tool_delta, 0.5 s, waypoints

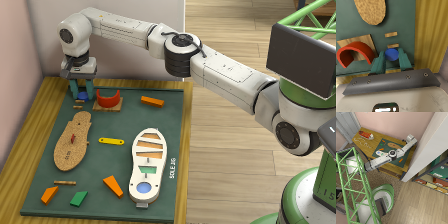R -271 908 1177, 0 100 -1, -100 0 7, 36. Base. Camera 939, 0 64 77, 100 1 0

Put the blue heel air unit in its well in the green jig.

R513492447500500498496 B500500500
